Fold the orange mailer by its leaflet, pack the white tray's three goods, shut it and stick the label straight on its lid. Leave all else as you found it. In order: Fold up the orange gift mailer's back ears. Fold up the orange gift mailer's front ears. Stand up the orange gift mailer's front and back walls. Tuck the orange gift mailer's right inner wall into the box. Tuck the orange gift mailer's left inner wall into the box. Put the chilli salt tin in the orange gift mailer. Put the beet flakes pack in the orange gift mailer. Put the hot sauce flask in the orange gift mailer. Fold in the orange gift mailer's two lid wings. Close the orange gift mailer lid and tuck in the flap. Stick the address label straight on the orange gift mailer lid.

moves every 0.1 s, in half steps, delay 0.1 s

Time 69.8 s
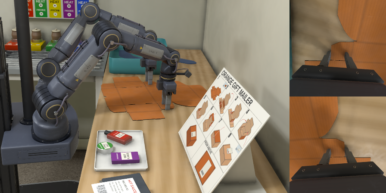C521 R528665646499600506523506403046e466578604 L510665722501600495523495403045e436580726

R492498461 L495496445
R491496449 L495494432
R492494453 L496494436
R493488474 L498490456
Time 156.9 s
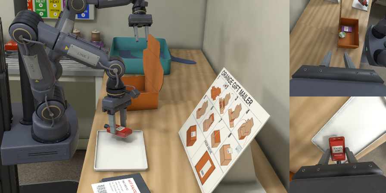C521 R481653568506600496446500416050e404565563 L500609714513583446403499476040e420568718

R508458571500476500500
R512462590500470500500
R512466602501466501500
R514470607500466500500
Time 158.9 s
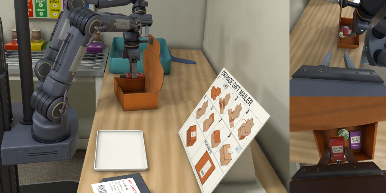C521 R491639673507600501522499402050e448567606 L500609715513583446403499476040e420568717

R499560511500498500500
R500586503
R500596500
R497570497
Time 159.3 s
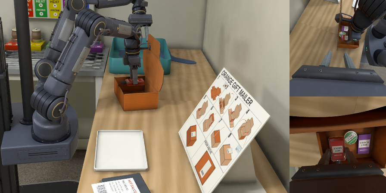C521 R492654678507600501524499403050e453571613 L500609714513583446403499476040e420568717

R499536496
R500514497
R499508499
hold
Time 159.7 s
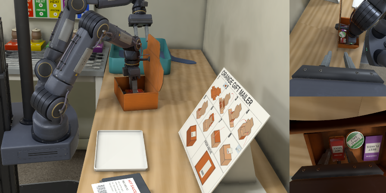C521 R492662678507600501524499403050e454571614 L500609714513583446403499476040e420568717

hold
R499500499500500500510
R499500499500500500508
hold
hold
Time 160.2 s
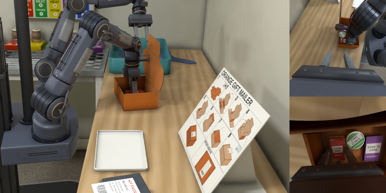C521 R492662678507600501524500403050e454572614 L500609714513583446403499476040e420568717

hold
hold
R499484499
R499458499
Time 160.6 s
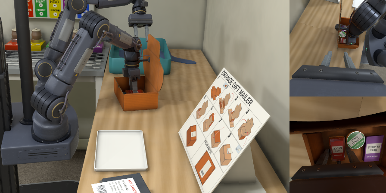C521 R492663678507600501524499403058e454572614 L500609715513583446403499476040e420568717

R499430499
R500410497
R501398499506500500460
R504396502513500499460
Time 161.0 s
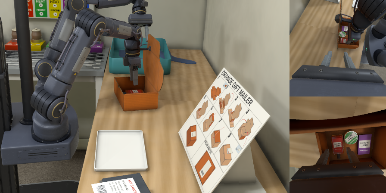C521 R492644678507600503524501403058e450568610 L500609715513583446403499476040e420568717

R508392506519502497460
R512394508523502495500
R514394509527502494460
R515394508529502496472
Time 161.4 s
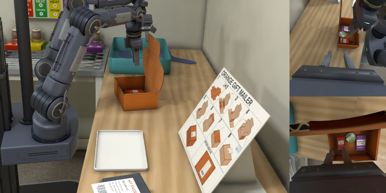C521 R494624679509598516524514404021e447566605 L500609715513583446403499476040e420568718

R515396508527502497500
R517392509529502496500
R515400511527504497500
R515406511524502497500
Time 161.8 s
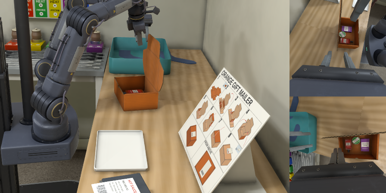C521 R498602682513593536523532408000e445565600 L500609714513583446403499476040e420568718

R518424511519502497500
R524452511514502498500
R537476517
R558492525
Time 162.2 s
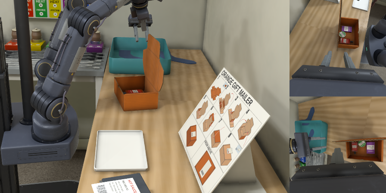C521 R503588684515587547522544413000e446566600 L500609714513583446403499476040e420568717

R557506527501500499500 L501514489500500500494
R540516517 L507540469499500501500
R515526505 L510558455e506496483
R503540500 L511564452e508496482
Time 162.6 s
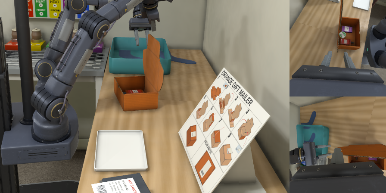C521 R513591689515587548522544413000e454570609 L502617709512583445403498476037e420567716

R497538497 L506550462e505500487
R497520497 L501526480
L499504496
R497498500
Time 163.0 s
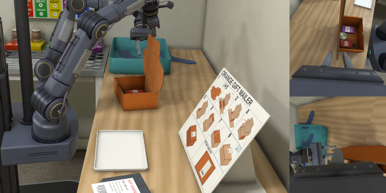C521 R513596689515587548522544413000e453570606 L503624704512583445403498476034e421567714

L499498499500500500466
hold
hold
hold
hold
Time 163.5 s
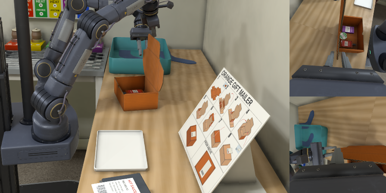C521 R513596689515587548522544413000e453570606 L503624704512583445403498476017e421567714

hold
L497498500
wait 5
L499496499
hold
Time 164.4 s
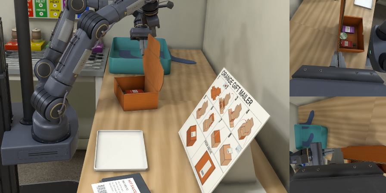C521 R513596689515587548522544413000e453570606 L503624705512583445403498476002e421567714

hold
hold
R485500495
R469502490
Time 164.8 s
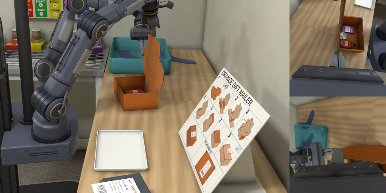C521 R512597689515587548522544413000e453569606 L503623705512583445403498476002e421567714

R455504487
R450510486
R447522486 L499498499
R448534485
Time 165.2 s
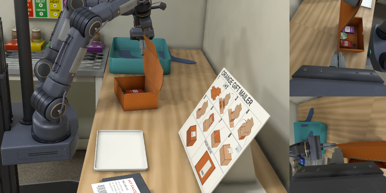C521 R504598687516586548522544413000e448566600 L503624704513583445403499477002e420567714

R450550486
R459558488
R469566493
R482566495 L500496500500496503500
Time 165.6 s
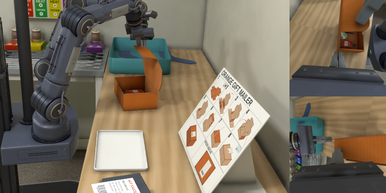C521 R495610684516586548522544413000e441564592 L503624704513583445403499477003e420567714

R503560500
R520552504
R528542507
R529532506
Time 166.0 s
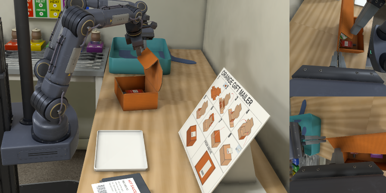C521 R497619685515586548522544413000e443564592 L503624704513583445403499475002e420567714

R525520504499500501500
R515510502
hold
R504502499
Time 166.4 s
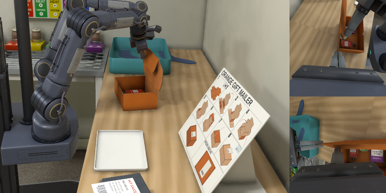C521 R501622686514587547522544413000e446565595 L503624705513583445403498475002e420567714

R504500499
hold
hold
R478478485500488494500
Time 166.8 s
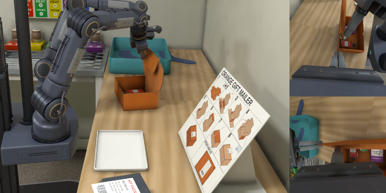C521 R501622686514587547522544413000e446566595 L503623705513583446403498475002e420567714

R456454470501474489534
R465434456502466485500
R492430450502464485500
R509438451501466486500
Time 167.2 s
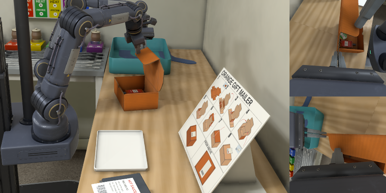C521 R496612679512585551541542419000e442564588 L503623705513583446403498475002e420567714

R514450450502466487500
R518468446502466487500
R525480442502464485500 L499498499
R530490440502464485500
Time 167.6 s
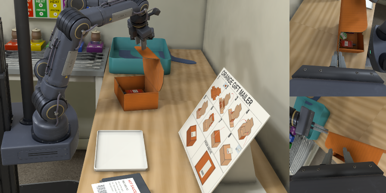C521 R500603667507583555567537436034e440564581 L503623705512583445403498475002e421567714

R530496440501464486500
R530498440501464486500
R532498438502462485500
R532498438502462485500
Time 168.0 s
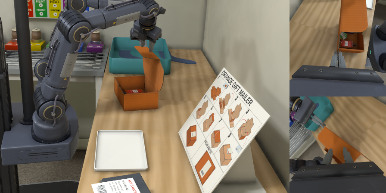C521 R507602654501582557585529457034e442566577 L503623704512583445403498475002e421567714

R531498439501464483500
R530498440501464483500
R530502440501464486500
R530508440501462486500
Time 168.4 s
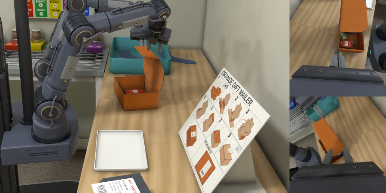C521 R513602643496582557595520478034e445568576 L503623704513583445403498475002e421567714

R526514446501464486500
R525524450502464485500
R523532454502464485500
R522536458501466486500
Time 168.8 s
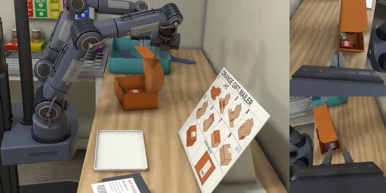C521 R519606632489582556599510505034e452571574 L503623704513583445403498475002e420567714

R517540468501470489500
R506546489500480492500
R498548510500490494500
R492548524500496497500
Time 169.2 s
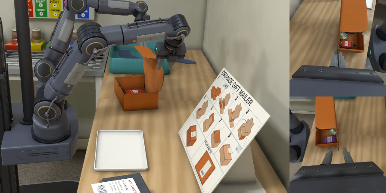C521 R522617627485583554597502524034e457575572 L503623704513583445403498475002e420567714

R490546528
R493530520
R495508507
hold
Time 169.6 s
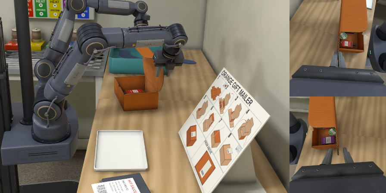C521 R521624631484583554597502525034e457575572 L503623704512583445403498475002e420567714

R497498500500500500466
hold
hold
hold
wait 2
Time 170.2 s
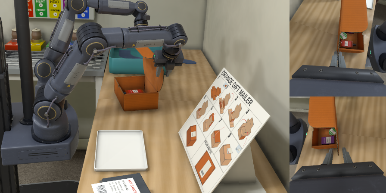C521 R521624631484583554597502525016e457575572 L503623704512583445403498475002e420567714

hold
hold
hold
hold
R494498500499508499500 L490498498500484500500
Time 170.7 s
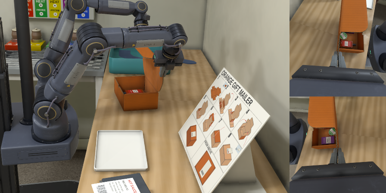C521 R521624631484583554597502525002e457575572 L503623704512583445403498475002e420567714

R490498498499516499500 L485498495500468500500
R489498497499520499500 L479498492500460500500
R490498498500522500500 L482498492501460501500
R487498501500528500500 L483498491501460501500
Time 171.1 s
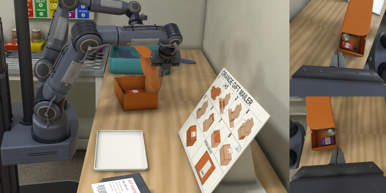C521 R520624631491583555599502514002e452572571 L500624703525583450411499454002e412564714

R483498499499536499500 L483498491501460501500
R480498502499540499500 L485498489500460500500
R480498502499540499500 L486498488501460501500
R481498503497540500500 L486498488500460503500
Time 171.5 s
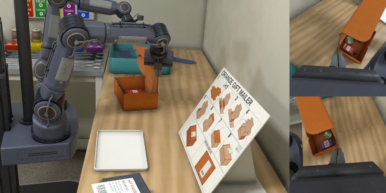C521 R516624631508583555599502484002e439567570 L497623701539583461431499428002e397562716

R481498503499540501500 L487498485500460503500
R483498505499538499500 L489498485500462500500
R484498506499540499500 L489498483500460500500
R483498508499538499500 L489496483500460500500
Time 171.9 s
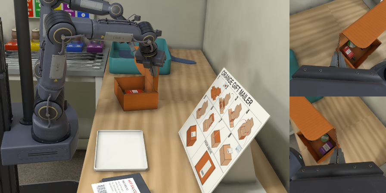C521 R513624632524583550589502455002e429564569 L495623698549583475455499411002e389562718

R484498509497538500500 L492498483499462501500
R483498511499540501500 L492498483499460501500
R485498511500540500500 L494498481499460501500
R487498512500540500500 L494498481500460500500
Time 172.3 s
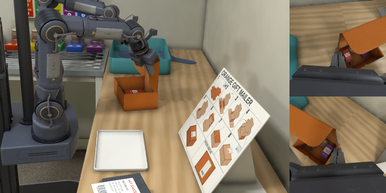C521 R510623634535584542575501434002e424564569 L494623695553584488480499402002e387562719

R488498514500538500500 L497498481500462500500
R487500515500540500500 L499498482499460501500
R487500515500538500500 L499498482499462501500
R488498516500538500500 L499498482500462500500
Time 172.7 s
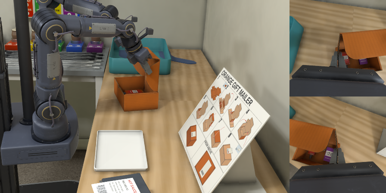C521 R508623637547584527549500413002e423563569 L494623691554584507513500401002e390561714

R491498517500538500500 L501498483500464500512
R492500518500540500500 L501498489500476500500
R494500517500536500512 L496498496499494501500
R494498511500522500500 L490488504497514500500
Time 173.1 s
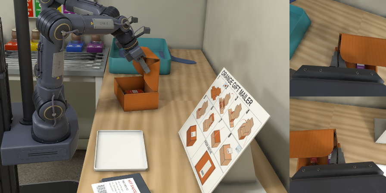C521 R507623640553584512523500403002e428563572 L494623689552584517530501405002e393560710

R494496503500506500500 L481476509497528500500
R492488494500488500500 L470456511497532506500
R488478484500474500500 L464444514498530513486
R480458475500468506500 L476460530492512518500
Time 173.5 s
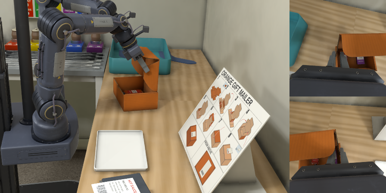C521 R505621639552584515528500404014e425563570 L489615691551586504509500400014e386562718

R477444469498470513486 L491488549488492525500
R495458462498486521500 L497500559485482528500
R515484451499506528500 L499502558485482528500
R526502449499518531500 L504510545488486525500e538492468
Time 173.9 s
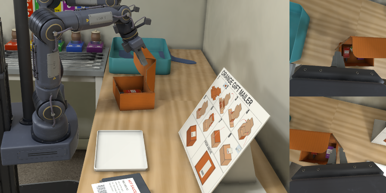C521 R504613631538590519538504408000e422563569 L488613703534594498518492402000e391561716

R525504450499518531500 L507520531490490525500
R522508461499514528500 L516538515493496525500
R521518473499510525500 L527556508492498527500
R524540494496506525500 L527558500493500525500
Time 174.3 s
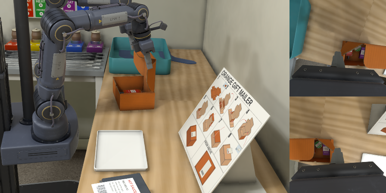C521 R509615623522596516527510404000e429564571 L491620707518598494524490403000e400560709

R527556508495502527500 L523548498496502520500
R523558514493498525500 L511528498498502510500
R516548512493498520500
R508526509 L497498500
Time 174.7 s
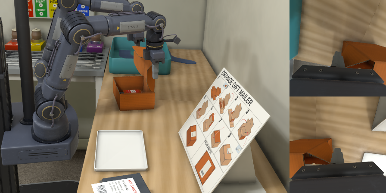C521 R515627625502599511524510404000e446568578 L495628707506599491525490404000e414562704

R500508503500500503500
hold
hold
R483504523499504499500 L505506476500504500500
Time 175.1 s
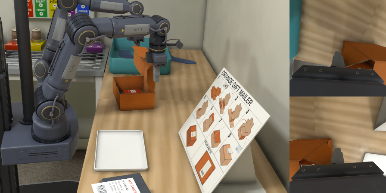C521 R515629625501599511524511404000e448568578 L495628707506599491525490404000e414562704

R470508547499508499500 L511510452500508500500
R471506551500506500500 L511508447500508500500
R481502544 L508502455
R484502536e511504506 L502500463
